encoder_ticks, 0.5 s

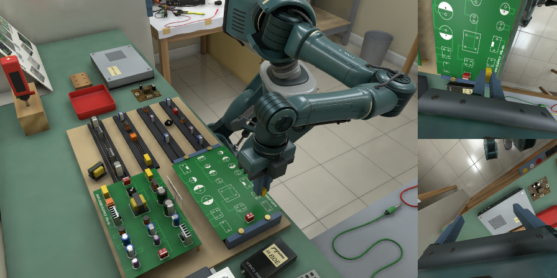R joints 116 55 -97 112 -71 97 -122, 401 -229 218, 0 0 -100, 0 100 0, 110. L joints 103 125 -96 113 -94 97 -81, 181 575 88, 1 -1 -100, -94 -35 0, 11. Torso joints 342. Base. Camera 372 1035 656, -12 -74 -66, -99 15 0
3369,2669,941,3324,1244,3155,658,110,3220,3471,959,3332,973,3154,1122,11,342,0,0,2048

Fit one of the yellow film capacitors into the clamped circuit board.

3369,2669,941,3324,1243,3155,658,110,3209,3488,938,3298,957,3120,1072,0,342,0,0,2048
